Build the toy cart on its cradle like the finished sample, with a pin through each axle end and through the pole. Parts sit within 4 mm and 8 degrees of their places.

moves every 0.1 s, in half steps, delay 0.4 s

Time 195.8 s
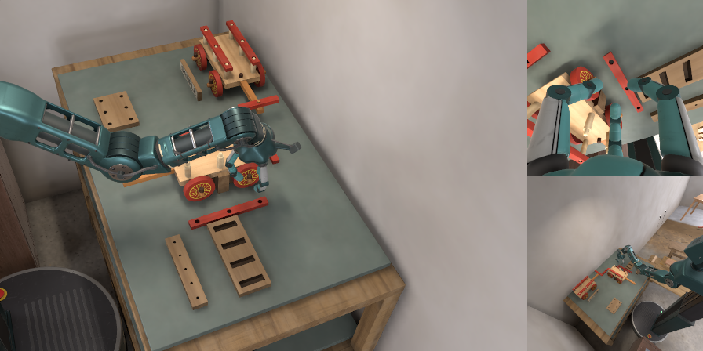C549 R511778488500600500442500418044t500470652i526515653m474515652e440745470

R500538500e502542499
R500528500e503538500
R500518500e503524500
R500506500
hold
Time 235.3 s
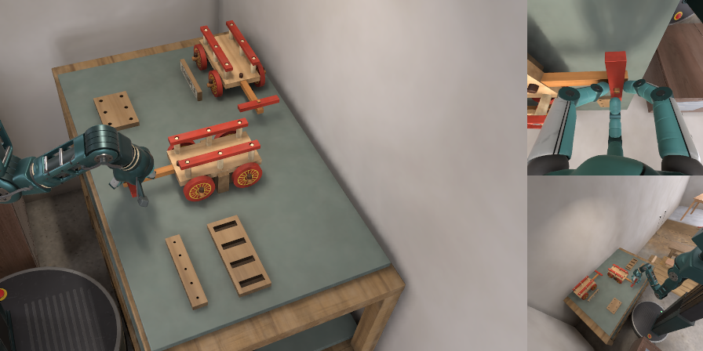C549 R436782493478584549404472505024t500479652i520512653m485509650e374761466

R511420466502500483500t500494501i506504500m491505501
R522428441499500480500t500488500i511506499m487507500
R531442421498500478500t500484500i514508500m485509500
R535450410496500480500t500483500i516509500m484509500
R536456404496500480500t500483500i516509500m484509500
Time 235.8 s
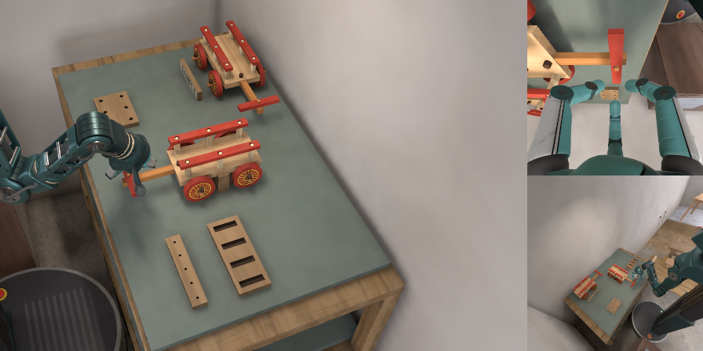C549 R437766490485585551402480505040t500471652i524514653m476514652e382760465

R534458408495500481500t500483500i516509500m484509500
R528466426496500485500t500483500i516509500m484509500
R520476448497500490500t500482500i516509500m484509500
R511488473498500494500t500483500i516509500m484509500
Rt500483499i516509499m484509499
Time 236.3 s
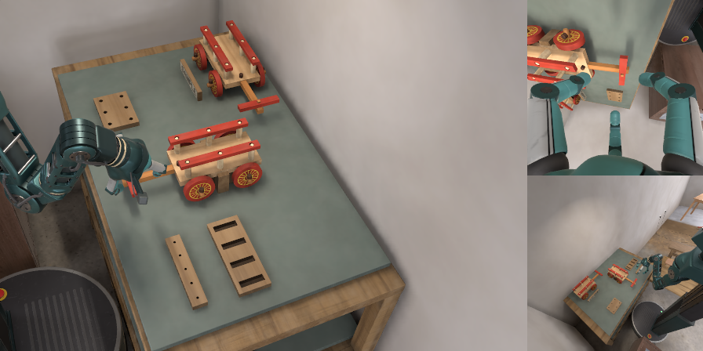C549 R446753467501588548400498506092t500445653i547527653m453527653e394757456

R500500500t500490500
Rt500494500
Rt500496500i502501500
Rt500499499
hold
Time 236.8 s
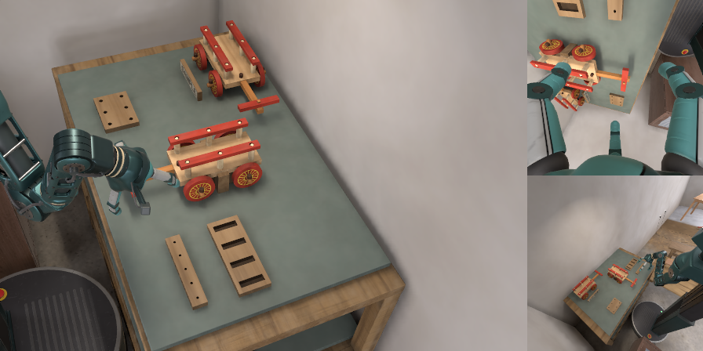C549 R449750460506588547400503506147t500418652i571541652m429541652e397755452

Rt500501500
hold
hold
hold
hold
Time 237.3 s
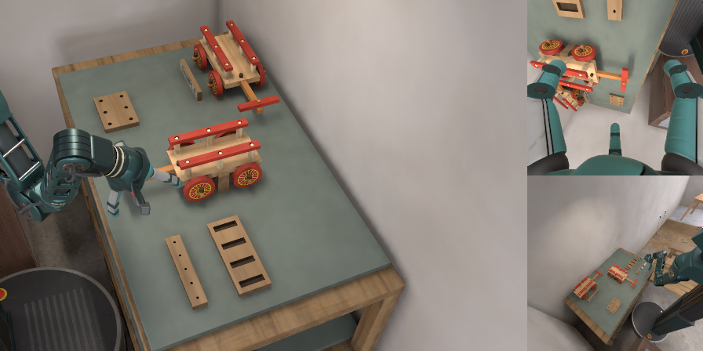C549 R449750460506588547400503506147t500416652i573542652m427542652e397755452

hold
hold
hold
hold
hold
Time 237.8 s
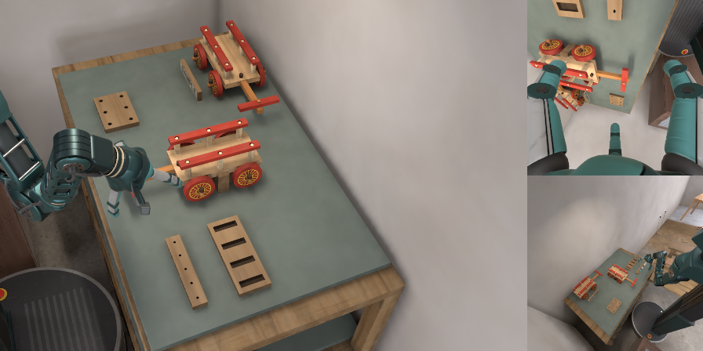C549 R449750460506588547400503506147t500416652i573542652m427542652e397755452

done
